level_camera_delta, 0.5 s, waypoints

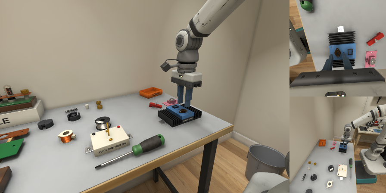R 146 212 494, 0 100 0, -46 -1 89, 30. Base. Camera 1107, -1 35 94, 100 3 0

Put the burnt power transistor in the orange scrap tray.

R500525500500500500500
